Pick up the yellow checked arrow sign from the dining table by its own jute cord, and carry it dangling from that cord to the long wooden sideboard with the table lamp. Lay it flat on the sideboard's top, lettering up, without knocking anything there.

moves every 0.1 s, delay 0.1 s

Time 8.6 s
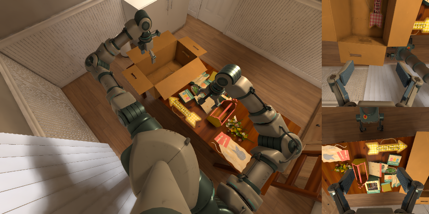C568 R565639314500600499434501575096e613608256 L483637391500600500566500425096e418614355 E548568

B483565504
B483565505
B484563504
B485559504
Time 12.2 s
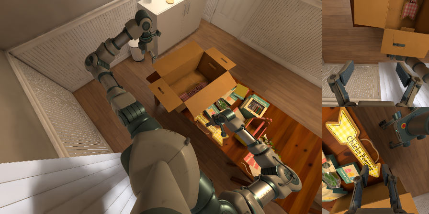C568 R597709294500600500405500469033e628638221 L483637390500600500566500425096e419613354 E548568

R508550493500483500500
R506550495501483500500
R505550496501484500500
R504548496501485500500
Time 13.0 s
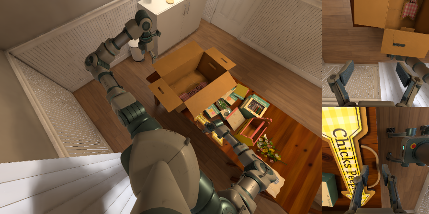C569 R602747291500600500425500434033e621653223 L483638390500600500566500425096e419613354 E548568

hold
hold
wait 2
R500497499
hold
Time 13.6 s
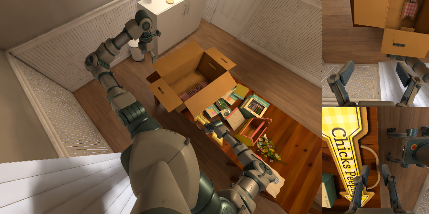C568 R602746291500600500425500434033e622653223 L483638390500600500566500425096e419613354 E548568

hold
hold
R499500498
R498502498
R498503498
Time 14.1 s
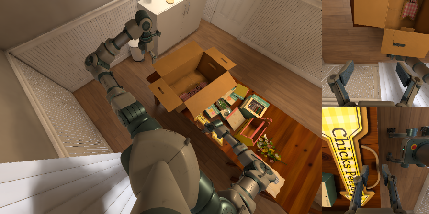C568 R602747291500600500425500434033e621653223 L483638390500600500566500425096e419613354 E548568

R498504499500499500500
R497504499
R497504499
R498504498
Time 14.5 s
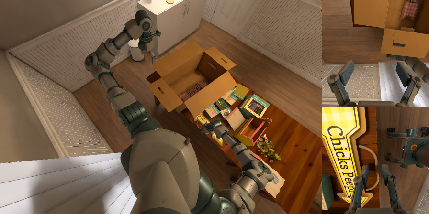C568 R601749291500600500426500433033e621655224 L483638390500600500566500425096e419613354 E548568

R498504498
R499504498
R500504499
R500504499
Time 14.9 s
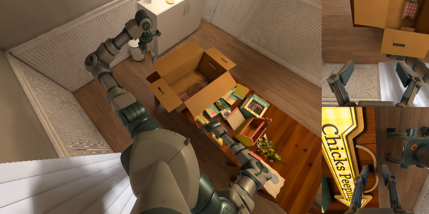C568 R600751290500600500426500433033e620656224 L483637390500600500566500425096e419613354 E548568

R500504499
R500504499
R500499499
R499498498
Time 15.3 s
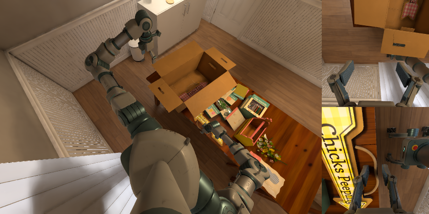C568 R600753291501600500426500433033e619657224 L483637390500600500566500425096e419613354 E548568

hold
hold
hold
hold
R500499499500500500467
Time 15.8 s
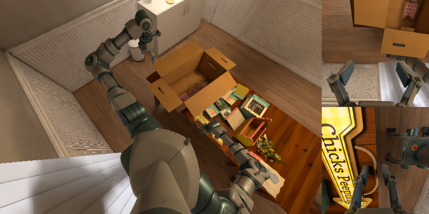C568 R600752290500600500426500433033e619657224 L483638390500600500566500425096e419613354 E548568

R500499500
R499498499500499501500
hold
hold
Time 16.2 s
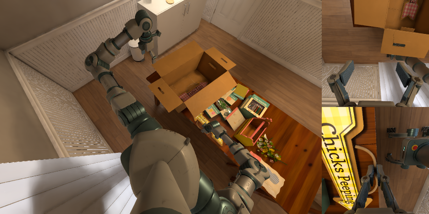C569 R600752291500600500426499432005e619657224 L483638390500600500566500425096e419613354 E548568

hold
R500499499
hold
hold
hold
hold
hold
R500499498
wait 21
R501492498
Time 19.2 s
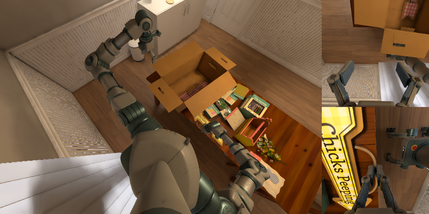C568 R600753290499600500426499432005e619657224 L483638390500600500566500425096e419613354 E548568

R504486497
R508479497
R510474498
R515467500
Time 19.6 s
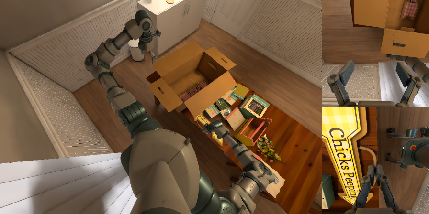C568 R603745290500600500426500432005e623652221 L483638390500600500566500425096e419613354 E548568

R519463501500500500500
R521463504
R523465508
R525469511e505481507
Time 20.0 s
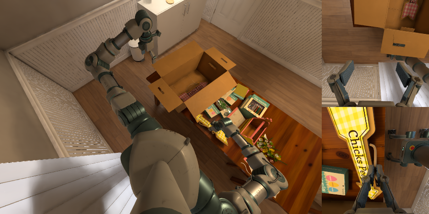C568 R612730292499600500426500432005e627644219 L483637390500600500566500425096e419613354 E548568

R526472513
R526475514
R525477514
R523478511
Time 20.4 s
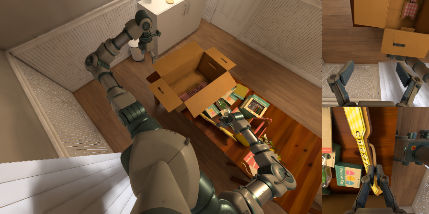C569 R623719299499600500426499432005e628638222 L483638390500600500566500425096e419614354 E548568

R522477508
R521477499
R520475490
R519474479
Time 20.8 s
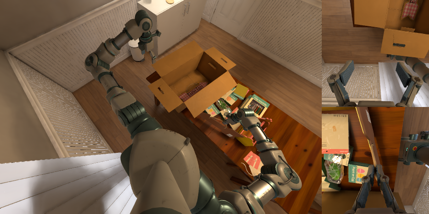C569 R632710299499600500426500432005e629634221 L483638390500600500566500425096e419614354 E548568

R519473470501500499500e510484474
R519473464e510482467
R519472459501500499500
R517470457501500498500
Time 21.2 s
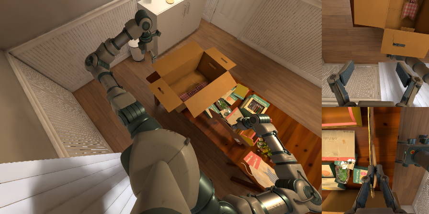C569 R641698285501600502426502432005e633626205 L483637390500600500566500425096e419613354 E548568

R514467458502501497500
R512465459503501496500
R511462460503500496500
R510461461503500496500
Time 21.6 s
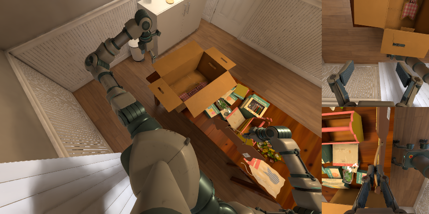C568 R646684268507600506426509433005e633619185 L483637391500600500566500425096e419614354 E548568

R510461461504501496500
R510462461503501496500
R509461461503500496500e487487462
R509461461503500496500e484489463
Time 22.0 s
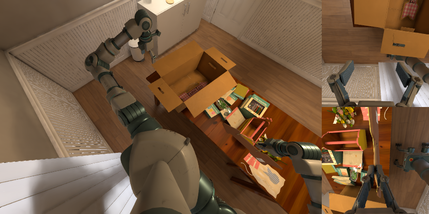C568 R650668251513598512427518434005e628614166 L483637391500600500566500425096e419614355 E548568

R510461461504500496500e482491464
R510462460504500496500
R510461461503501496500
R509462461503501496500
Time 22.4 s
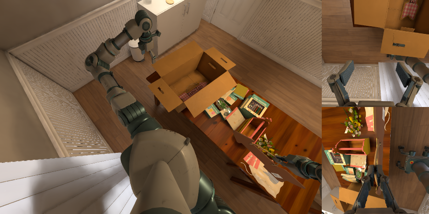C568 R655652235519597518428526436005e619612150 L483638391500600500566500425096e419614355 E548568

R509462462503500496500
R508466466503500496500
R506472473502501497500
R505479480502501498500
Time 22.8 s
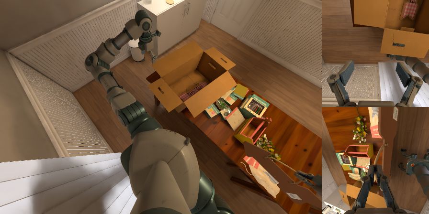C568 R658638221524594522429533438005e611612141 L483638391500600500566500425096e419614355 E548568

R504485486501500498500
R501491492
hold
hold
